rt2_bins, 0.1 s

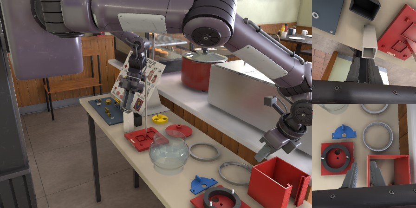R 545 -433 180, -1 45 -89, 100 9 4, 25. L 389 198 131, -37 -16 -91, 38 -92 0, 16. Base. Camera -65 -845 618, 47 79 -39, 86 -50 1

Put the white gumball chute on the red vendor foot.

0 131 122 122 129 131 123 196 128 128 128 128 128 128 217 128 128 128
